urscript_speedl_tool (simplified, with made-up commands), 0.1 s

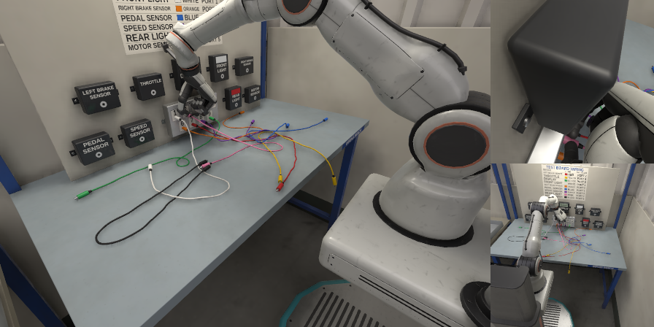R -230 325 899, -45 89 -5, 65 37 67, 0, tips 25 53 155, 29 79 157, 9 65 88, -15 62 79, -32 60 71. Base. Camera 422, -1 52 86, 100 2 0

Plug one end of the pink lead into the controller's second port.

speedl(in_tool([-0.008, 0.004, -0.004, 0.00, 0.00, 0.00]), a=5)
rq_move(254)
set_thumb([0.000, 0.000, 0.000])
set_index([0.000, 0.000, 0.000])
set_middle([0.000, 0.000, 0.000])
set_ring([0.000, 0.000, 0.000])
set_little([0.000, 0.000, 0.000])
set_base([0.000, 0.000, 0.00])
